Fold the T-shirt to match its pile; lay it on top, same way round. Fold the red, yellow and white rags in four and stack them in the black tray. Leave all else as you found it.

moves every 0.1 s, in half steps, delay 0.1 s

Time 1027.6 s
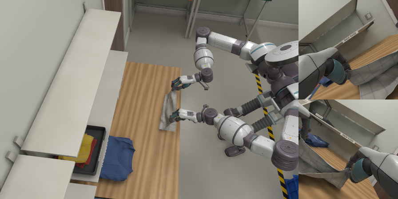C553 R574819513446584495417445492000t523555651i531573655m506565652e635789634 L567819447446584506583554492000t520447651i530432655m506432653e689748359

hold
R504504499 L502502498
R511510498 L504504499
R519516498500502498500 L506508499
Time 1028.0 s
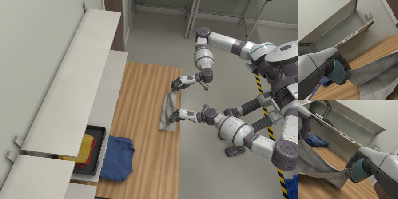C553 R575820513446584495417445492000t523555651i531573655m506565652e635790634 L567820447446584506583554492000t520447651i530432655m506432653e690748359

R523520497 L510512500
R527526498500500498500 L512514501
R529528498500500498500e501510496 L514516501500500498500
R527528498501502496500e497508493 L514516501
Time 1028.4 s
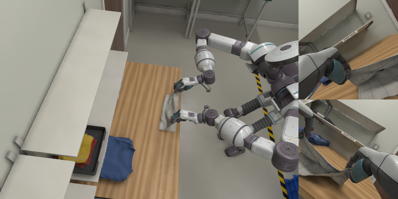C553 R580825512447585495416447493000t523555651i531573655m506564651e635792633 L570822447446584506584554492000t520447651i530432655m506432653e690750358

R525528497e497512493 L514516501
R523528497e499514496 L513516499498500498500
R523528497500500498500 L513516499
R521526499501500496500 L514514501
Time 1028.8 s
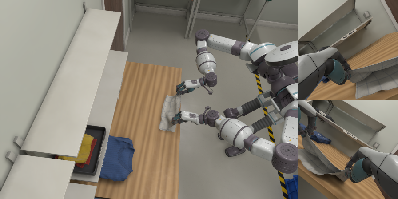C553 R586831512448585496415448493000t523555651i531573655m506564651e635795632 L573826447447585505584553492000t520447651i530432655m506432653e691752357

R519526498501500496500 L514516501
R517526498 L513518499500500498500e503504497
R516526500500500498500 L513518499
R516526502501500496500 L512516501500500498500
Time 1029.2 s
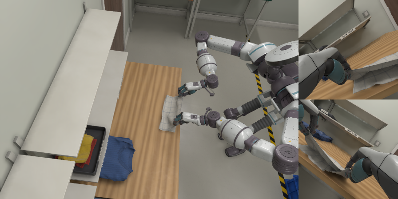C553 R590837512450586496414450493000t523555651i531573655m506564651e636798632 L576829447448585505585552492000t520447651i530432655m506432653e692753357

R516528502 L512518501
R513524499498500498500 L510516500498498498500
R511524498499500496500 L512516501
R510522500 L512514501500500498500
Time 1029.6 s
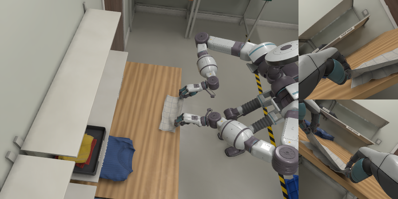C553 R593843512452588496413452493000t523555651i531573655m506564651e637801631 L578833447449586504586551492000t520447651i530432655m506432653e692755356

R508520502e498504498 L508512500500500498500e500500500
R504514501500500498500 L506508499e500496500
R502508500 L504506501500498498500
R502504500 L502504498
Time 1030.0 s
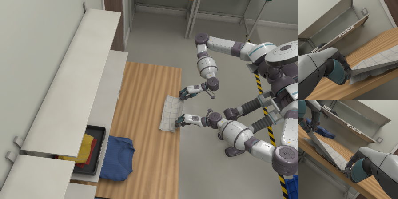C553 R594845512453588496412453493000t523555651i531573655m506564651e637801631 L580835447450586504586550493000t520447651i530432655m506432653e692756356

hold
hold
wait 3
L500498500
hold
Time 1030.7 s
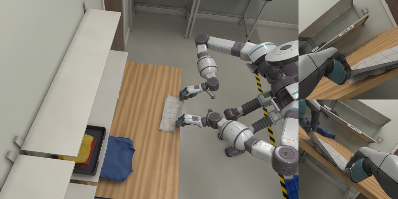C553 R594846512453588496412453493000t523555651i531573655m506564651e637801631 L580835447450587504586550493000t520447651i530432655m506432653e692756356

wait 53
R498498502 L498498500
R496494501
R494488501500500502500 L498496500
R492484500 L496494499
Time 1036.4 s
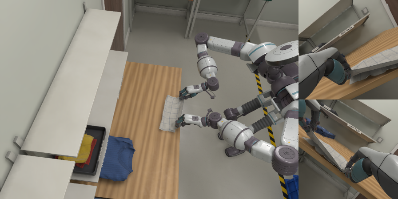C553 R594845512453588496412453493000t523555651i531573655m506564651e637801632 L580835447450587504586550493000t520447651i530432655m506432653e692755356

R490480500 L494492499
R489478502502500502500 L494492501
R489478502 L496492501
R490478500500500502500 L496492501
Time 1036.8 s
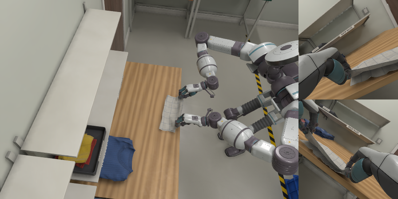C553 R591841512452588497413452493000t523555651i531573655m506564651e637799632 L579833447450587504586550493000t520447651i530432655m506432653e692754356

R490478500500500502500 L496492499
R490482500500500502500 L496494499
R492486500500500502500 L496496499
R496490501 L498496500
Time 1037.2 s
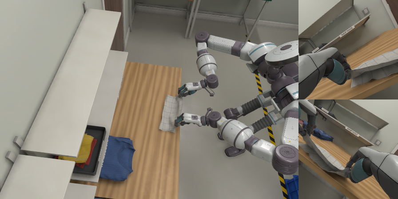C553 R589836512451587496413451493000t523555651i531573655m506564651e636798632 L578832447450587504586550493000t520447651i530432655m506432653e692754357

hold
hold
hold
hold
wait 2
